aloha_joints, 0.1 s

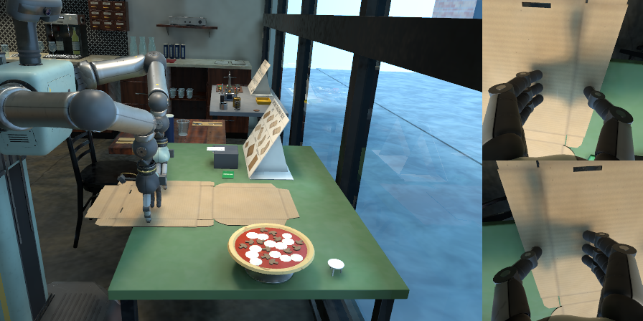R joints 102 35 -115 121 -64 -1 82, 434 -127 827, 1 10 -100, -2 100 10, 66, tips 0 -44 146, 23 40 147, 0 40 147, -23 40 147. L joints 103 31 -117 119 -61 0 86, 436 102 828, 1 -10 -99, 1 99 -10, 66, tips 0 44 145, 23 -40 147, 0 -40 147, -23 -40 147. Torso joints 674. Base. Camera 656 -1282 1459, 6 93 -36, 100 -5 4
[1.806, 0.538, -2.043, 2.083, -1.066, 0.004, 1.493, 0.53, 0.000, 0.044, 0.145, 0.023, -0.040, 0.147, 0.000, -0.040, 0.147, -0.023, -0.040, 0.147, 1.779, 0.617, -2.011, 2.107, -1.115, -0.016, 1.431, 0.52, 0.000, -0.044, 0.146, 0.023, 0.040, 0.147, 0.000, 0.040, 0.147, -0.023, 0.040, 0.147, 0.674, 0.000, 0.000, 0.000]

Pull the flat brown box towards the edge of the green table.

[1.825, 0.715, -2.038, 2.236, -1.013, -0.060, 1.453, 0.53, 0.000, 0.043, 0.145, 0.023, -0.041, 0.147, 0.000, -0.041, 0.147, -0.023, -0.041, 0.147, 1.802, 0.790, -2.009, 2.246, -1.062, -0.052, 1.386, 0.53, 0.000, -0.044, 0.145, 0.023, 0.040, 0.147, 0.000, 0.040, 0.147, -0.023, 0.040, 0.147, 0.675, 0.000, 0.000, 0.000]
